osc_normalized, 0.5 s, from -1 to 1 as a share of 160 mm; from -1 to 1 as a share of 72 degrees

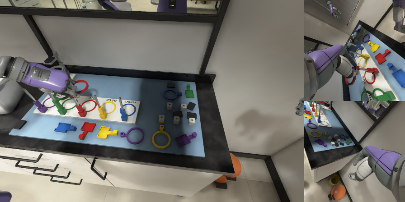R 345 -372 204, 0 0 -100, 84 54 0, 17, tips 15 24 124, 15 69 125, 7 44 74, -10 40 66. L 412 322 147, 41 -2 -91, -1 100 -2, 3, tips 15 -33 124, 17 -57 125, 7 -45 63, -10 -44 56. Base. Head 6 49. Camera 105 8 497, 65 7 -75, 10 -99 0

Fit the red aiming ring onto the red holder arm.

[0.000, 0.000, 0.000, 0.000, 0.000, 0.000, 0.65, 0.000, 0.000, 0.000, 0.000, 0.000, 0.000, 0.000, 0.000, 0.000, 0.000, 0.000, 0.000, -0.007, -0.002, -0.182, 0.005, -0.286, 0.020, 1.00, 0.005, -0.009, -0.007, 0.000, 0.000, 0.000, 0.000, 0.000, 0.000, 0.000, 0.000, 0.000, 0.000, 0.000, 0.000, 0.000, 0.000]
